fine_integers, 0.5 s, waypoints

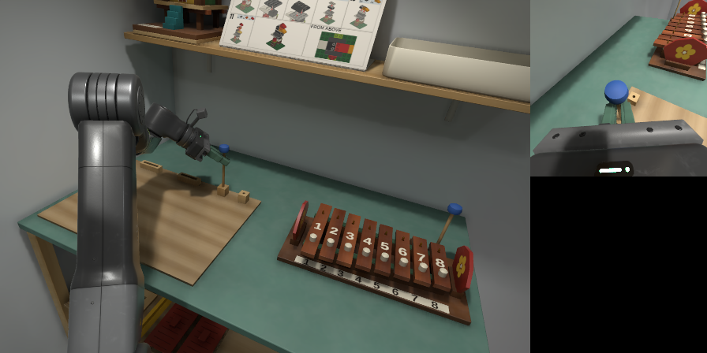R 683 166 133, 45 -68 -58, -83 -55 0, 7. Base. Camera -81 -255 606, 80 30 -51, 40 -91 9
68321,16584,13273,21699,-11674,11131,666,0,0,0

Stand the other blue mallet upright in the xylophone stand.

68369,15408,18145,21645,-11757,11090,0,1,0,0
